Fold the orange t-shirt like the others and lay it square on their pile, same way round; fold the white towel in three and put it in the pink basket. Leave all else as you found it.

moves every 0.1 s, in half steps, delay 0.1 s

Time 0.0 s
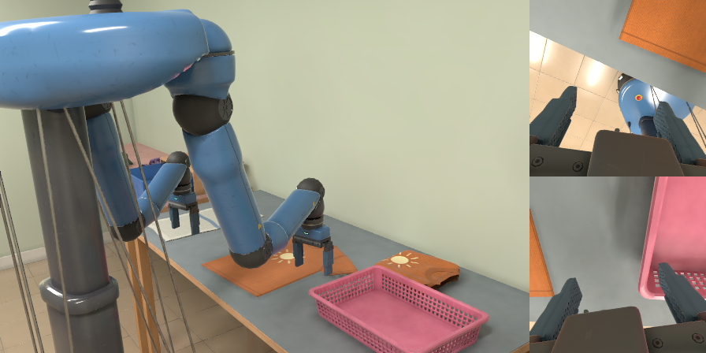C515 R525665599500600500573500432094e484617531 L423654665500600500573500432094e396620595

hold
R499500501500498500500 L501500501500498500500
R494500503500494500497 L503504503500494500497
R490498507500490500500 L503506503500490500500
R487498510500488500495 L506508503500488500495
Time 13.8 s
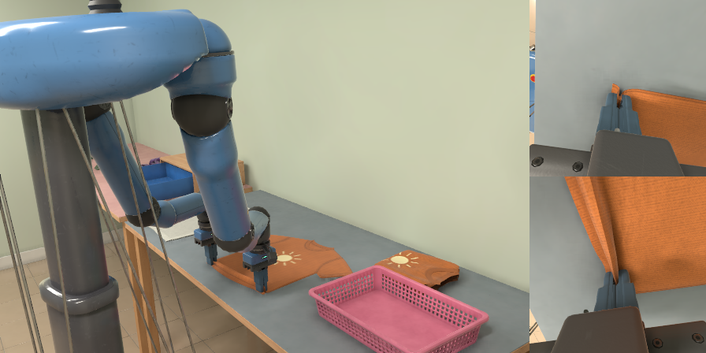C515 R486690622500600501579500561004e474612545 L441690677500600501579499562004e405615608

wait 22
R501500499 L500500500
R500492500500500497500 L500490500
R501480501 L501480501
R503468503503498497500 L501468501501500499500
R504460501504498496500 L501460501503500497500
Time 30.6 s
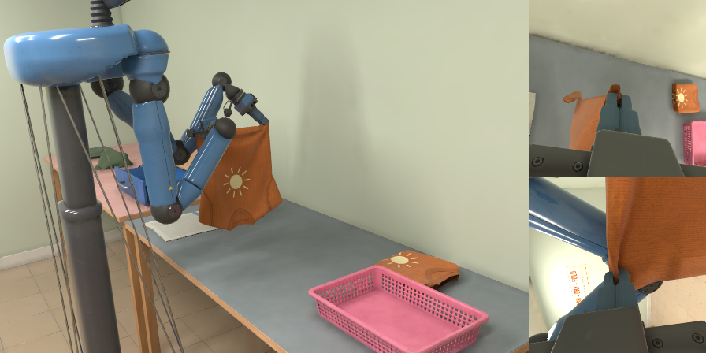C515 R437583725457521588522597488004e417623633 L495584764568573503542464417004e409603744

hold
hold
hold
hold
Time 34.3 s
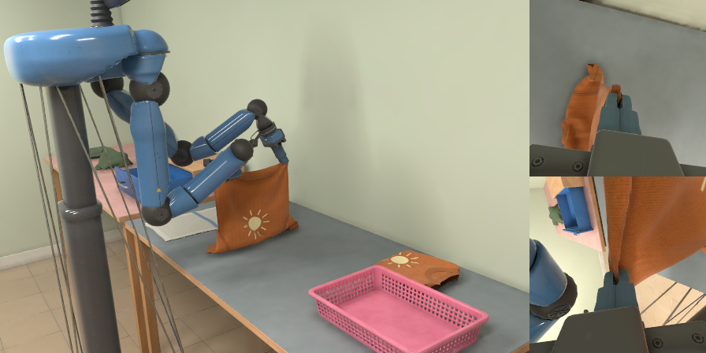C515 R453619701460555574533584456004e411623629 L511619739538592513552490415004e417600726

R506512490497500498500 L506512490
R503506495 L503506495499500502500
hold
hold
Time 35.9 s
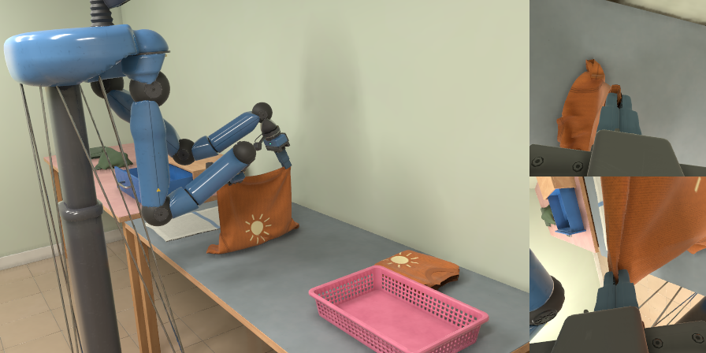C515 R456622697461558572534582453004e414623624 L514622735535593513553491416004e422599720

B501456501
B501451502
B502448502
B502449502
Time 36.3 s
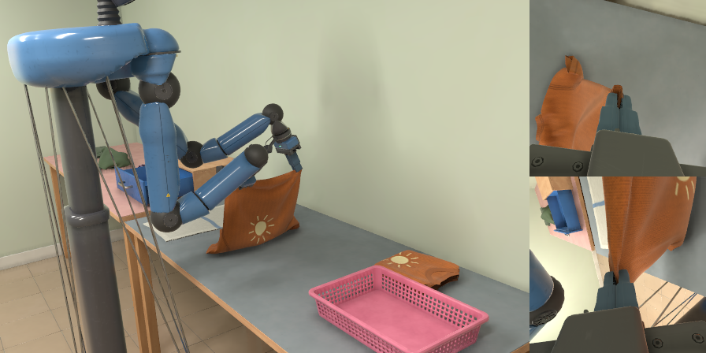C515 R467622679460557572534582454004e426623607 L526622717535593514553493416004e434598703

B501452502
B501457502
B501464502
B501473501
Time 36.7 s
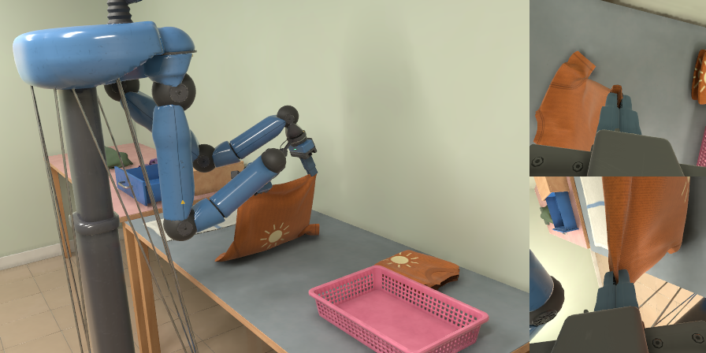C515 R478622664460557572534582454004e435623594 L536622703535593514554493416004e442598690

B500483501
hold
hold
hold
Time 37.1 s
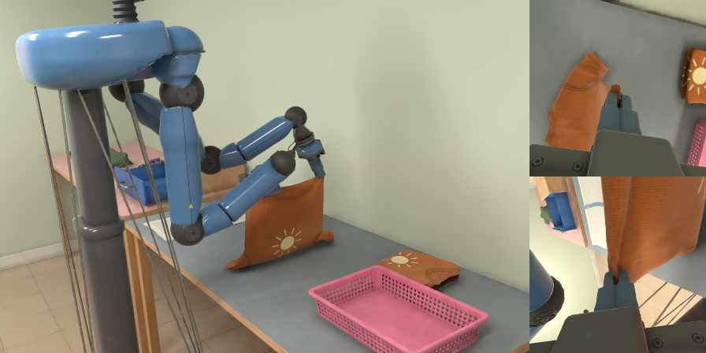C515 R483622657459557572534582454004e439623588 L541622696534593514554493416004e446598684

R496500502498500499500
hold
hold
B500500500
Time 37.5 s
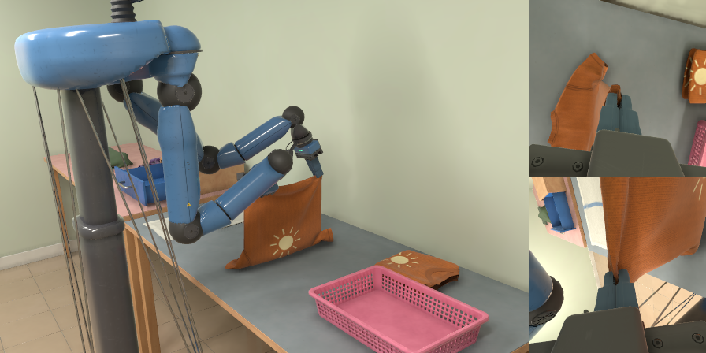C515 R481622659460558571534582454004e439623588 L540622698535593514554492416004e446598684

hold
hold
hold
hold
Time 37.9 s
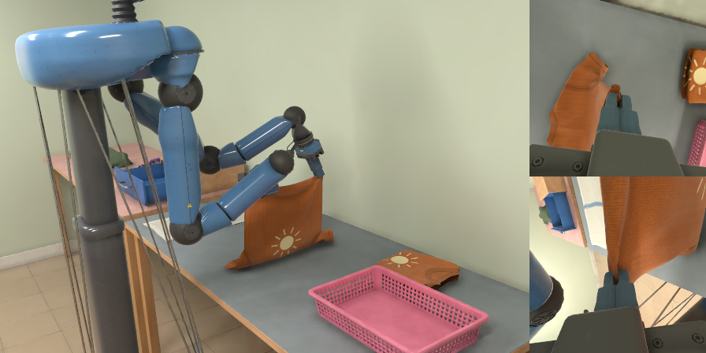C515 R482622658460557571534582454004e439623588 L540622697535593514554493416004e446598684

hold
hold
hold
hold
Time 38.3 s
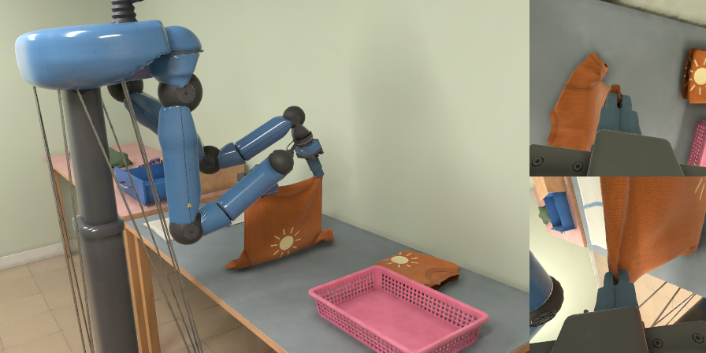C515 R482622658460557571534582454004e439623588 L540622697535593514554493416004e446598684

hold
hold
hold
hold
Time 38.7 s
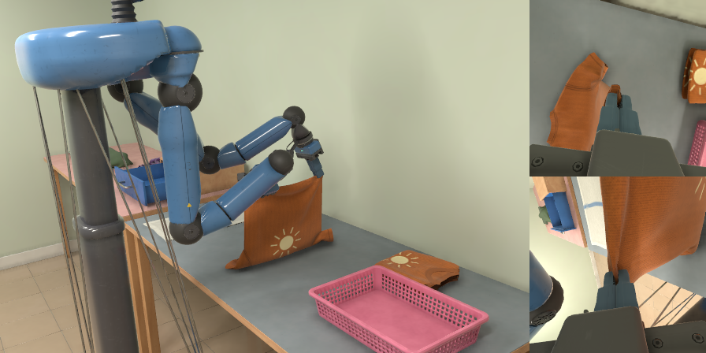C515 R482622658460557571534582454004e439623588 L540622697535593514554492416004e446598684

R497490505502500501500 L497490505499500497500
R493480512505500503500 L491480511499500494500
R486468519508502502500 L487468518499502490500
R480458528511502505500 L483460524498502487500
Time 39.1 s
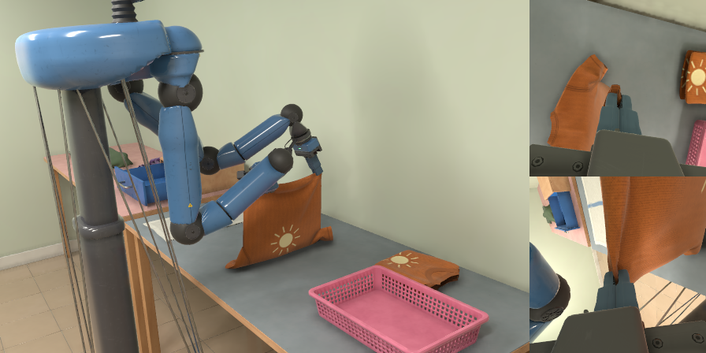C515 R480618661459554573533584456004e439623588 L539618699539591513553490416004e444600685

R477450533515502507500 L479450530498502485500
R476444535516502508500 L479446534499504483500
R478442536515502507500 L479446534499504483500
R477444537515502507500 L479444534499502483500
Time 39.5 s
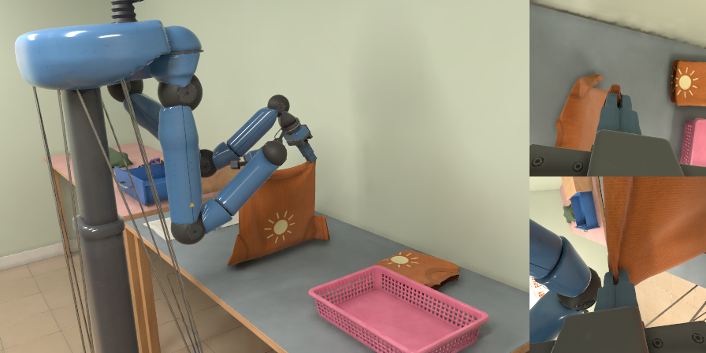C515 R476608667458545579529589464004e440623588 L534608706549587511550483415004e441602688

R475444536516502508500 L476444535496502483500
R475444536516500508500 L475444536495502485500
R475444536517500506500 L477444537495502485500
R475444536517502506500 L477444537495502485500
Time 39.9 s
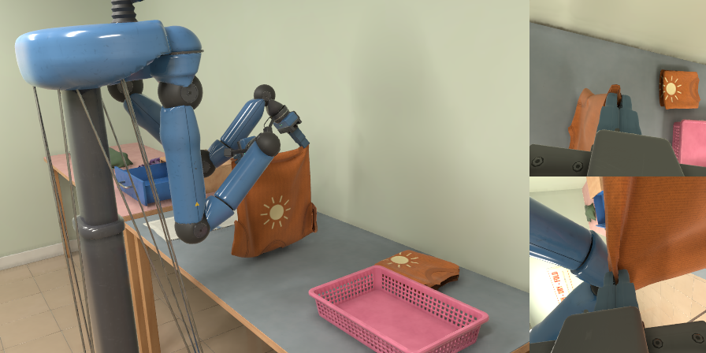C515 R470594677456532584523594476004e443623590 L529594714560579507545473415004e438604695

R479448534515502507500 L478450536496502488500
R482454529513500506500 L481456531497502489500
R485466521511500505500 L485466524496502491500
R489476514507500504500 L488476516497502493500
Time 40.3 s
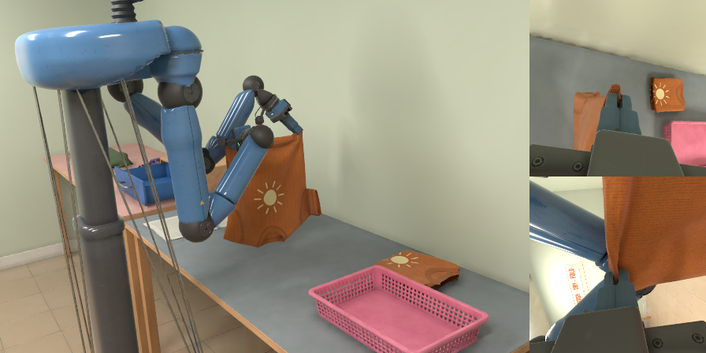C515 R466585683456522587519597485004e445623592 L524585721567574504542467415004e438603700

R496488507503500502500
R499496502 L499496502
R498500499502500501500
hold
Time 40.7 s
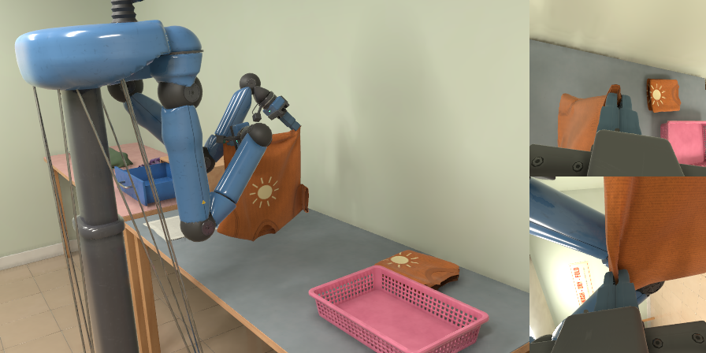C515 R465583684456521587518597486004e446623592 L524583722568573503541466415004e437602701

hold
hold
hold
B500505500
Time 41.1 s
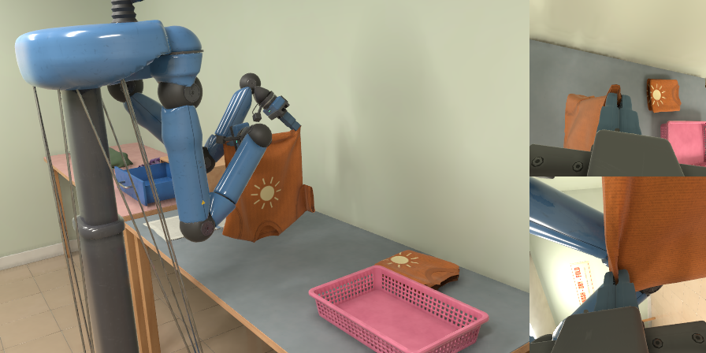C515 R465583684456520587518597486004e445623592 L524583722568573504541466415004e438602701

B500515500
B500527500
B500537500
B500545500
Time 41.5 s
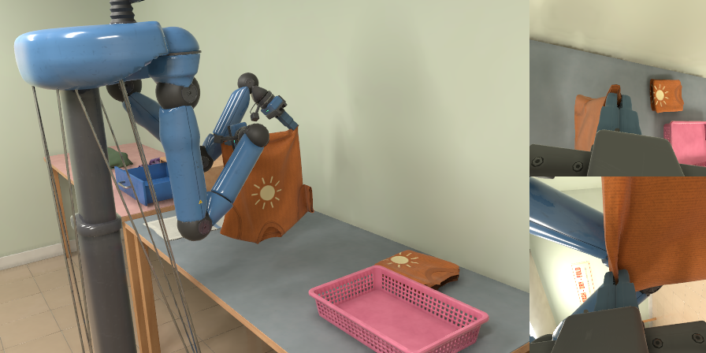C515 R460583691456520587518598487004e440623600 L519583729568574504541467415004e432602710

B499551499
B499555499
B500555499
B500552500
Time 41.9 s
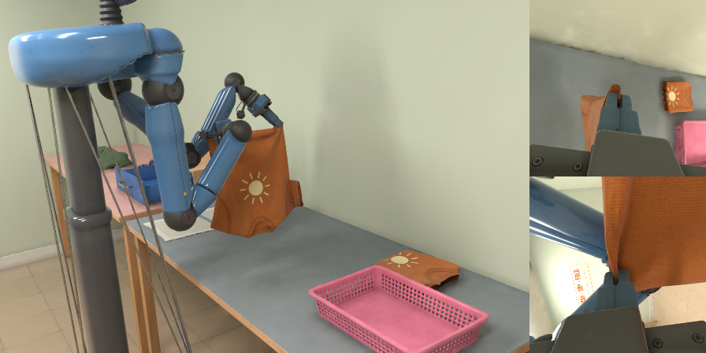C515 R446583712456521587518597486004e427623620 L505583750568573503541466415004e419602730

B500547500
B499541500
R502498497 B500533499
B500523500
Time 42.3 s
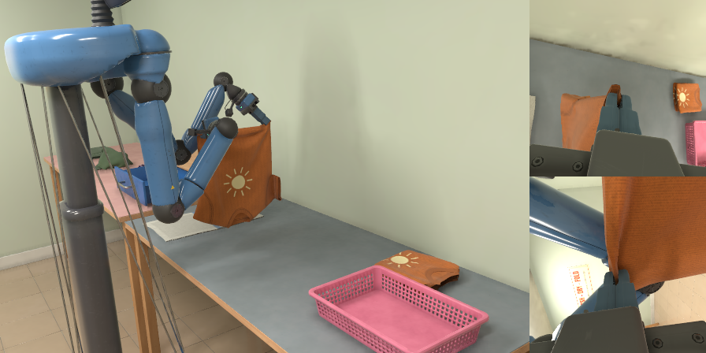C515 R437583727456521587518597486004e418623633 L496583765568573503540466415004e411602742

B500511500
hold
hold
hold
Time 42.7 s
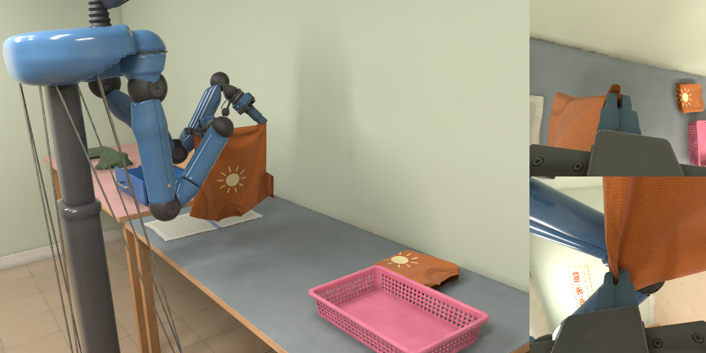C515 R435583730456520587518597486004e415623638 L494583768568573503540466415004e407602747

hold
hold
B500500500
hold
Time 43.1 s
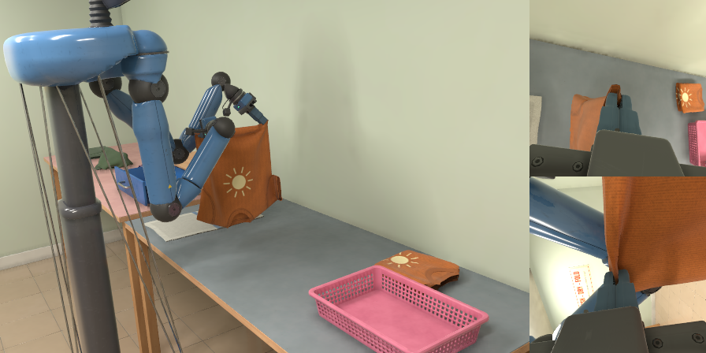C515 R435583730456520587518597486004e415623638 L494583768568573503541466415004e408602747

hold
hold
hold
hold
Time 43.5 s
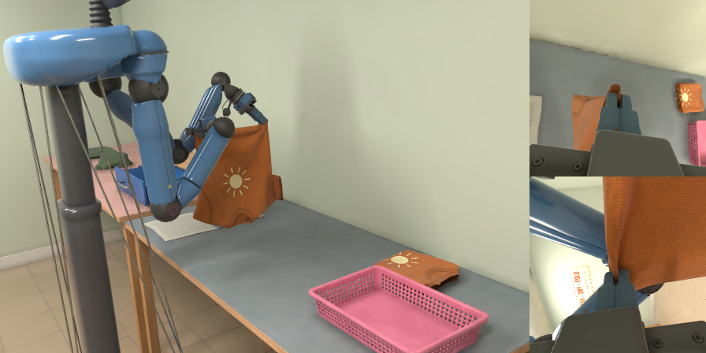C515 R435583729456520587518597487004e415623638 L494583767568573503540466415004e408602747

hold
hold
hold
hold
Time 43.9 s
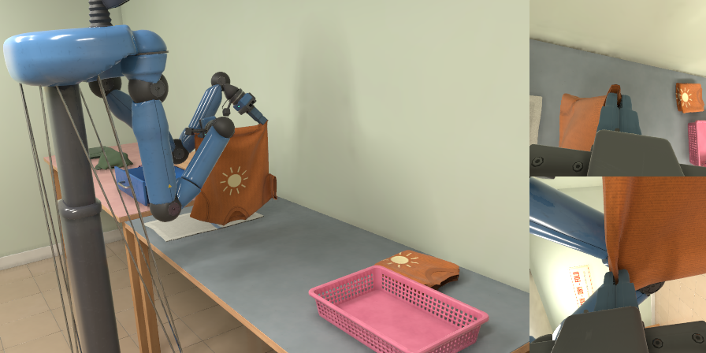C515 R435583730456521587518597486004e415623638 L494583768568573503540466415004e408602747

hold
hold
hold
hold
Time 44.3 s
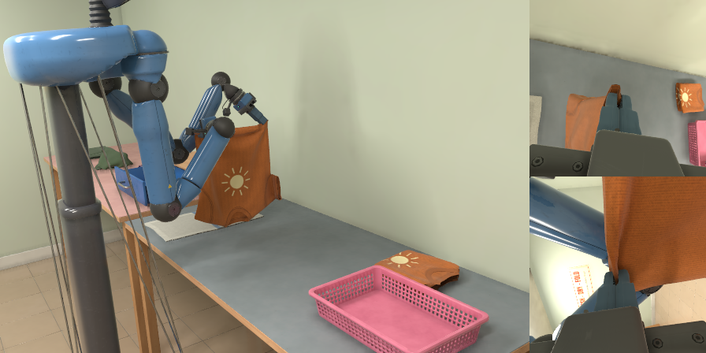C515 R435583730456520587518597486004e415623638 L494583767568573503540466415004e408602747

hold
hold
hold
hold
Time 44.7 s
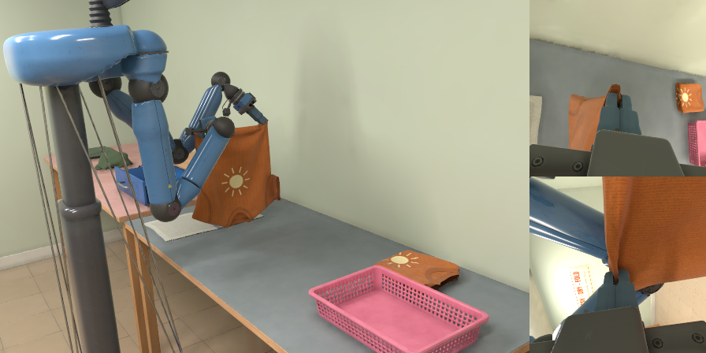C515 R435583730456520587518597486004e415623638 L494583768568573503540466415004e408602747

hold
hold
hold
hold
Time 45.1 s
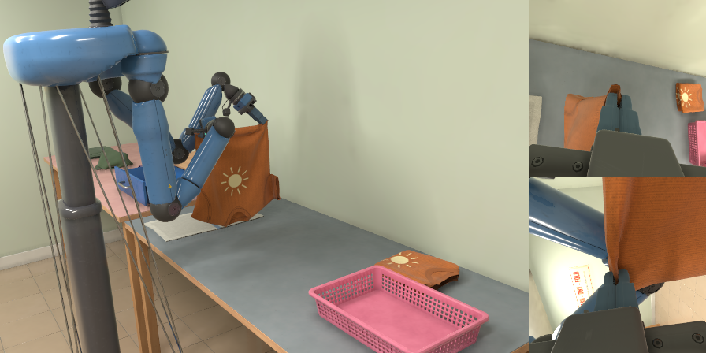C515 R435583730456520587518597486004e415623638 L494583768568573503540466415004e408602747

hold
hold
hold
hold
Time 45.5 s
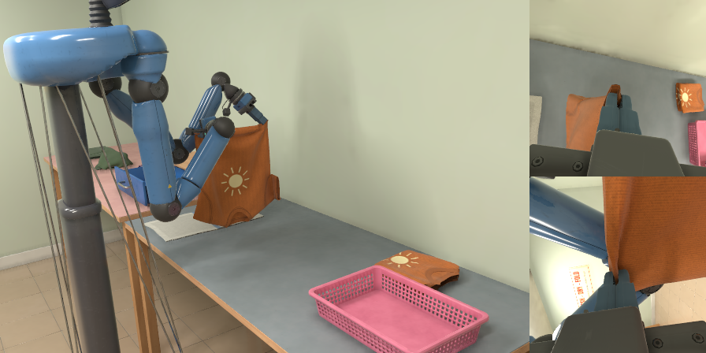C515 R435583730456520587518597486004e415623638 L494583768568573503540466415004e408602747

hold
hold
hold
hold
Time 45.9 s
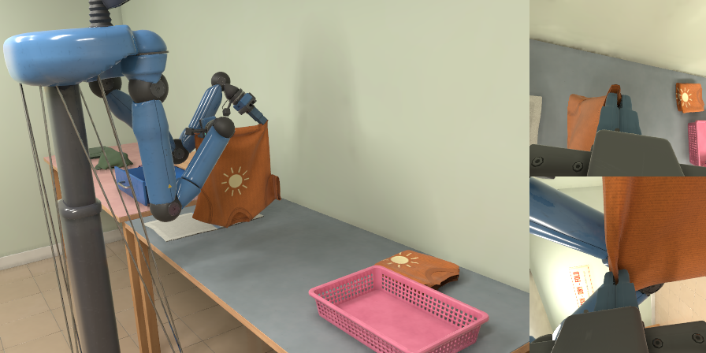C515 R435583730456520587518597486004e415623638 L494583768568573503540466415004e408602747

hold
hold
hold
hold
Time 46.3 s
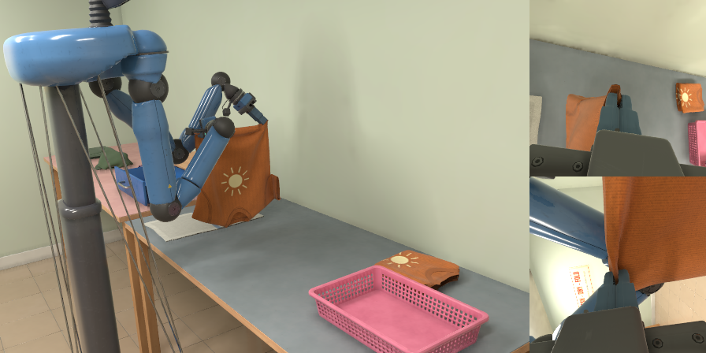C515 R435583730456520587518597486004e415623638 L494583768568573503540466415004e408602747

hold
hold
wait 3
R502504497498500499500 L502504497
R504510493 L504510493
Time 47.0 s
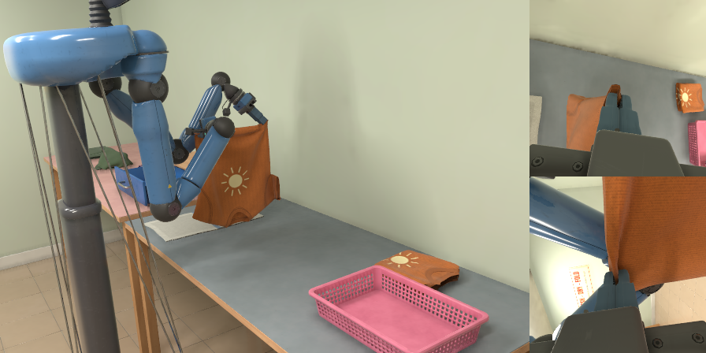C515 R435584730456521587519597486004e415623638 L494584767568573503540466415004e407603747

R505516489498502496500 L505516489501500503500
R506520487494502494500 L506520487
R509524485493502493500 L508524484502498504500
R513528480493502493500 L511528481501498505500
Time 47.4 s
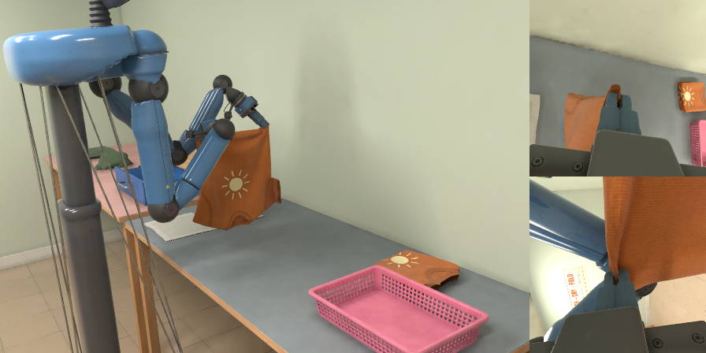C515 R437588727458526587522596482004e413623636 L495588765566575504542468415004e407604744

R516532474491502492500 L515532476501498505500
R518534471492502490500 L518534471502498508500
R520536468492502490500 L520534468504498509500
R521536466492504490500 L522534464503500511500
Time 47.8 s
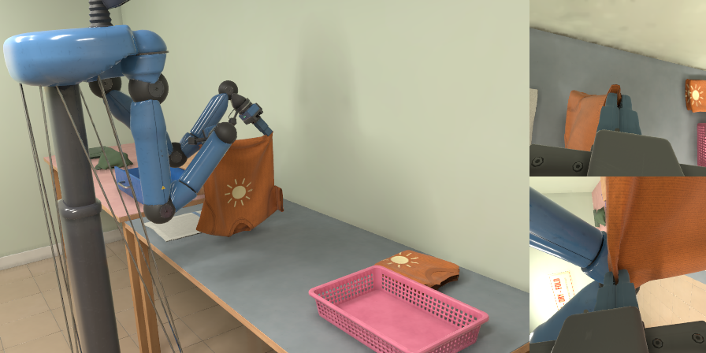C515 R440594722461533586527593477004e411623634 L499595760562578506544471415004e407604741

R523534462492504490500 L524534461503500511500
R524534461492504490500 L526534462504498512500
R525534464489504491500 L524534461504498512500
R525534464489504491500 L524532461503498511500
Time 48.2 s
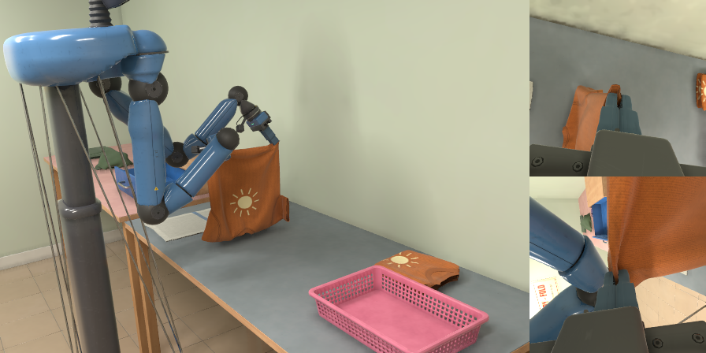C515 R446603712467542584533589469004e406622632 L505603750554584509548479415004e411603735

R524534461492504490500 L524532461501498510500
R524534461492504490500 L524532461502500508500
R524532461490504489500 L523532462502500508500
R526532462490504489500 L524532461502500508500
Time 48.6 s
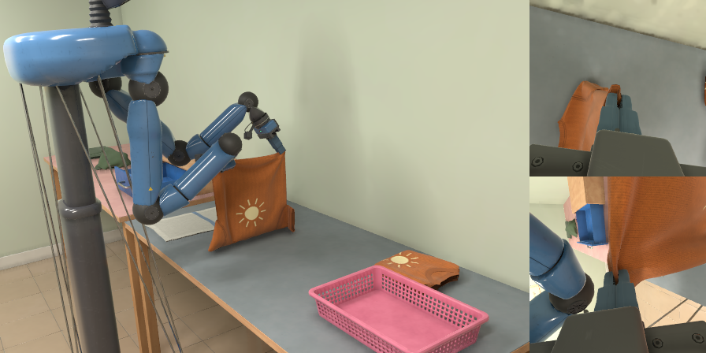C515 R451610705472548583538585463004e403622632 L510610743548587511550483415004e413601731

R526532462492504490500 L526530462502498508500
R523534462492504490500 L526532462501498510500
R523534462491504488500 L523534462501500510500
R524536465491504488500 L520534463502500508500
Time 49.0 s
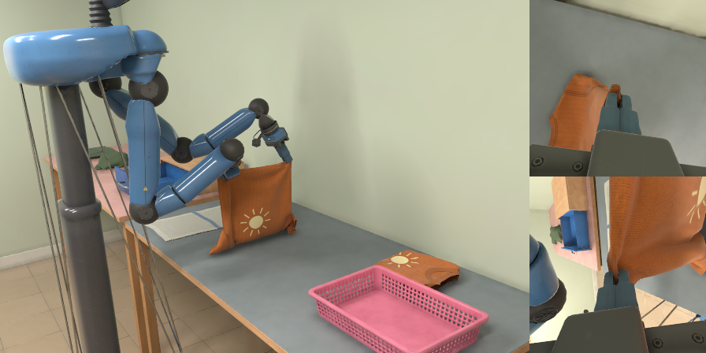C515 R457618695479556580544578456004e400622632 L516618733541591512552488415004e418596726

R521538466491504492500 L521536466
R520540468490502494500 L520538468502500501500
R518538471493502493500 L518538471
R517538473493502493500 L517536473
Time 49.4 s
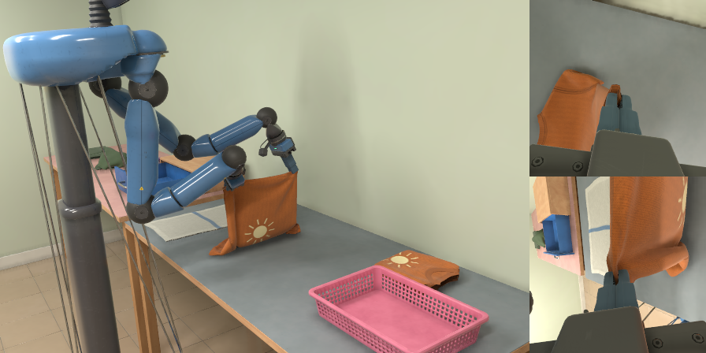C515 R461626689484561577547574451004e398621633 L520626727539591514552490415004e420594723

R516534477493502496500 L515534476500500500500
R514532481493502496500 L513532480
R510528483494502494500 L510526483
R507522485 L508522486
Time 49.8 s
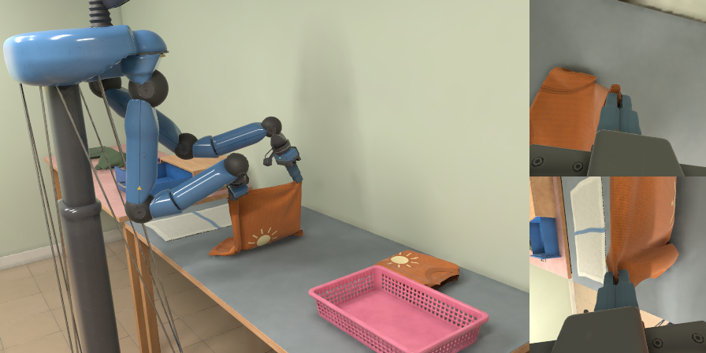C515 R465634684487566574549569447004e397621634 L523634722538591514552491415004e422592720

R506516490497500498500 L506516490
R504512493497500498500 L504512493
R502506497 L502506497502500501500
hold
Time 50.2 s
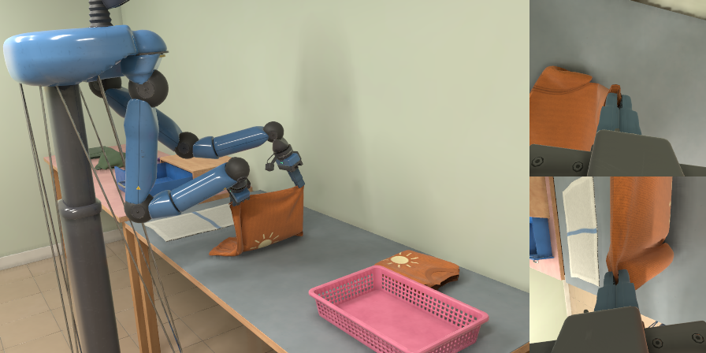C515 R466637682488567573550568446004e396621634 L524637720538591514552491415004e423591719

hold
hold
hold
hold
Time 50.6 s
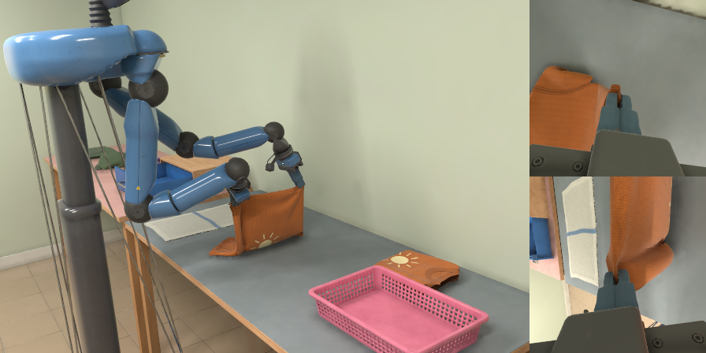C515 R466637682488567573550568446004e396621634 L524637720538591514552491415004e423591719

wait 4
R499500502 L499498502 B500499500
R498500503 L498498503 B500498500
R495500504 L497500505 B500497500
R494500506 L496500507 B500496500
R493500507 L493500507 B500495500
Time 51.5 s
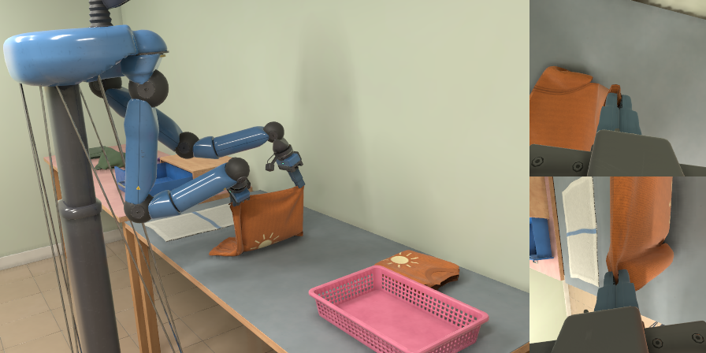C515 R466637682488567573550568446004e396621634 L524637720538591514552491415004e423592719

R492500509 L492500509 B500494500
R493498512 L491498511 B500493500
R492498514 L492498514 B501492500
R489500514 L489500514 B501491500
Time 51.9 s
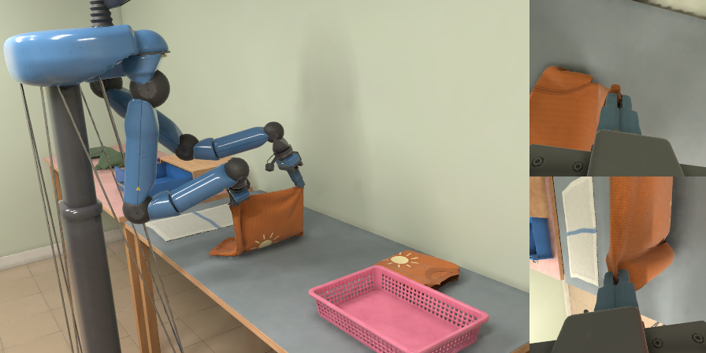C515 R465637682488567573550568446004e397621630 L524637720538591514552491415004e423594718

R488500516 L490500517 B500490500
R488500516 L489500519 B500489500
R487498518 L486500519 B500488500
R486498519 L483500520 B501487500
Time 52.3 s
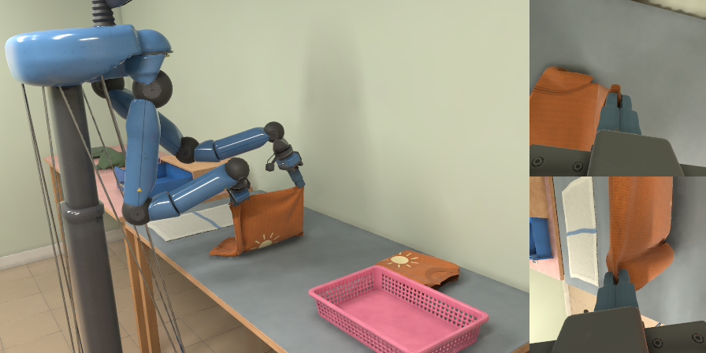C515 R466637682488567573550568446004e397620624 L524637720538591514552491415004e423597716

R485500521 L485498521 B501487501
R484500523 L485500521 B501487501
R483500525 L484502526 B500486500
R483498525 L483500525 B500485500
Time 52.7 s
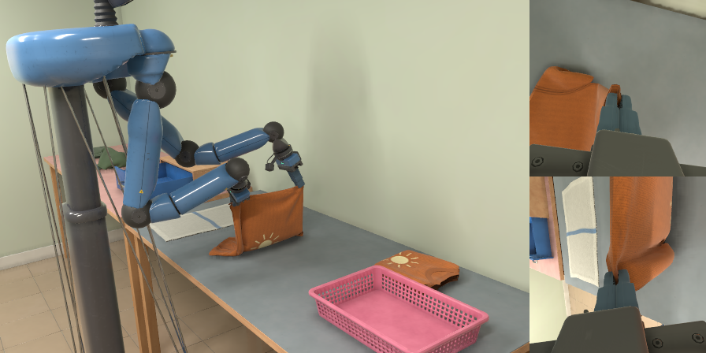C515 R466637683488567573550568446004e399620616 L524637721538591514552491415004e424600713

R483498525 L481498523 B500484500
R481500523 L482498526 B501484500
R481500523 L482500526 B501484500
R482500526 L482500526 B501484500
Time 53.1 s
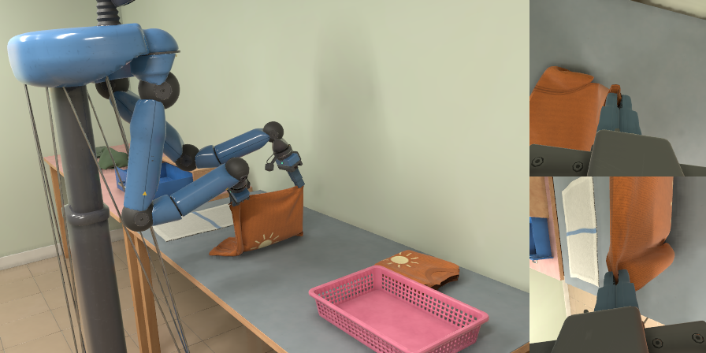C515 R465637683488567573550568446004e402619609 L524637721538591514552491415004e424602711

R482500529 L482500529 B500483500
R481498528 L479500530 B500483500
R479498527 L479500527 B501483500
R479498527 L480498525 B501483500
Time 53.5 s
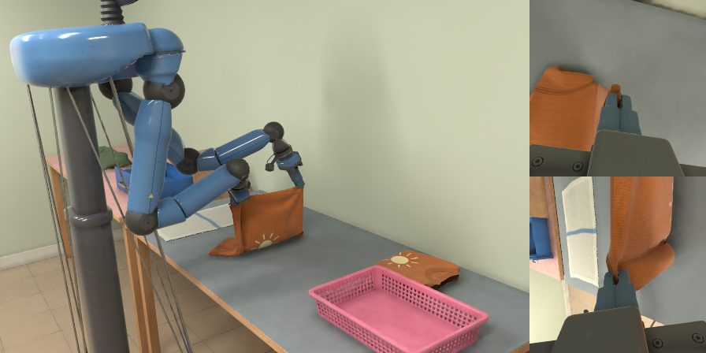C515 R466637683488567573550568446004e407619599 L524637721538591514552491415004e425604707

R481500528 L481500528 B501483501
R483500527 L482500529 B500483501
R482500526 L482500529 B500483500
R482498526 L482500526 B500484500
